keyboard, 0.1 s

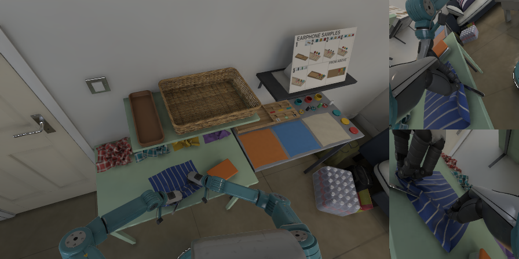R 45 1060 387, -14 98 11, -78 -17 61, 0, tips 14 45 124, 22 52 126, 4 51 125. L -36 1041 271, 3 100 2, -86 3 -52, 0, tips 14 -43 123, 20 -56 125, 3 -52 124. Base. Camera 1095, 5 81 58, 100 -6 0

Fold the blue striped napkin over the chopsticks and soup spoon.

R> d1 thumb 0 -2 -1 index 0 2 0
